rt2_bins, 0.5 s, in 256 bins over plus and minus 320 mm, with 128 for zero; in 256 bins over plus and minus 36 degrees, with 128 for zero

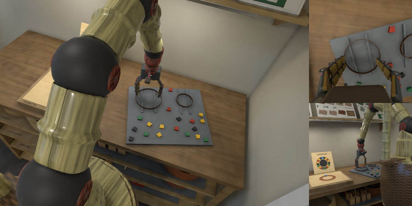R 673 137 946, 0 0 -100, 35 -93 0, 103. Base. Camera -10 -185 1768, 60 24 -76, 49 -86 11

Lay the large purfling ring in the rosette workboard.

0 128 129 128 128 128 128 56 128 128 128
